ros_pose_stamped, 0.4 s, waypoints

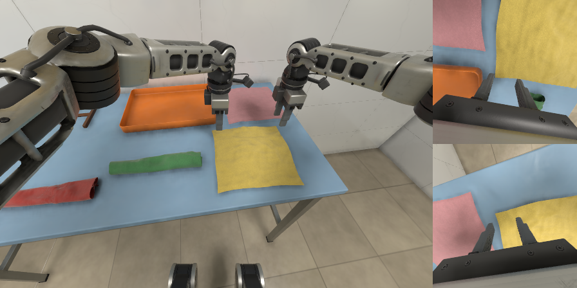R 570 -222 70, -1 0 -100, -100 -9 1, 47. L 549 -9 69, -1 0 -100, -100 -1 1, 46. Base. Head 0 49. Camera 118 0 443, 66 0 -75, 0 -100 0
right_pose: {position: {x: 0.5703, y: -0.2218, z: 0.0696}, orientation: {x: 0.737, y: -0.676, z: -0.002, w: 0.004}}
right_gripper: {position: 0.0472}
left_pose: {position: {x: 0.5493, y: -0.0091, z: 0.0691}, orientation: {x: 0.711, y: -0.703, z: -0.004, w: 0.002}}
left_gripper: {position: 0.0462}
base: {forward: 0.0000, left: 0.0000, turn_left: 0.000}
head: {pan: 0.000, tilt: 0.849}

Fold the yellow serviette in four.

right_pose: {position: {x: 0.5808, y: -0.2159, z: 0.0449}, orientation: {x: 0.740, y: -0.672, z: -0.001, w: 0.003}}
left_pose: {position: {x: 0.5597, y: -0.0078, z: 0.0446}, orientation: {x: 0.740, y: -0.673, z: -0.004, w: 0.003}}
head: {pan: -0.001, tilt: 0.850}
